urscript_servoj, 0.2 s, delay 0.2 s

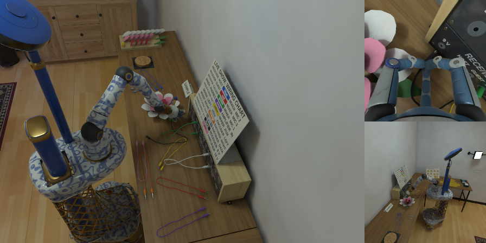R joints -31 52 -27 109 151 26 -37, 665 98 60, 69 12 -71, 6 -99 -11, 0, tips 0 -8 133, 6 3 130, -7 7 134. Torso joints 582. Base. Camera -64 -997 1430, 38 56 -74, 86 -52 5
servoj([-0.5339, 0.9025, -0.4708, 1.8997, 2.6338, 0.4562, -0.6515])
rq_move(254)
set_thumb([0.000, -0.008, 0.133])
set_index([0.006, 0.003, 0.130])
set_middle([-0.007, 0.007, 0.134])
set_torso([0.582])
set_base([0.000, 0.000, 0.0000])

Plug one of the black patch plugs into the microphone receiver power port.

servoj([-0.5266, 0.9462, -0.4727, 1.8638, 2.6366, 0.4679, -0.6429])
rq_move(255)
set_thumb([0.000, 0.003, 0.125])
set_index([-0.004, -0.003, 0.123])
set_middle([0.007, -0.004, 0.121])
